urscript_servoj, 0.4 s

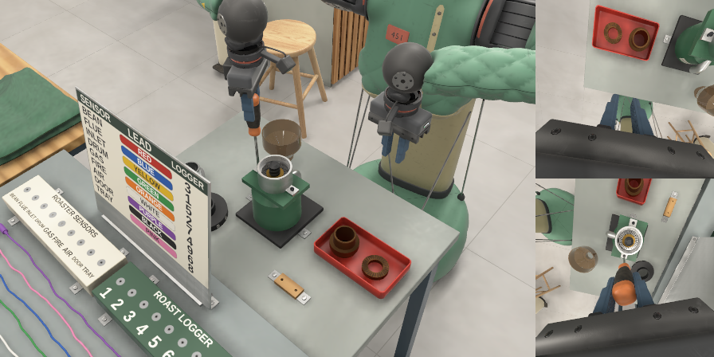R joints 130 41 -113 112 118 -84 135, 676 -138 299, 0 0 -100, 95 32 0, 29. L joints 121 47 -106 128 -69 83 68, 569 134 221, 0 0 -100, -17 -99 0, 22. Torso joints 512. Camera 1343 394 989, -55 -42 -72, -56 83 -5
servoj([2.2627, 0.7122, -1.9724, 1.9489, 2.0677, -1.4618, 2.3536]) # right
rq_move(188) # right
servoj([2.1130, 0.8174, -1.8416, 2.2375, -1.2086, 1.4528, 1.1823]) # left
rq_move(204) # left
set_torso([0.512])

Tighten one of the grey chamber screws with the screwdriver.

servoj([2.1840, 0.7315, -1.8647, 1.9462, 2.0221, -1.5295, 1.6619]) # right
rq_move(201) # right
servoj([2.1128, 0.8177, -1.8419, 2.2384, -1.2095, 1.4522, 1.1830]) # left
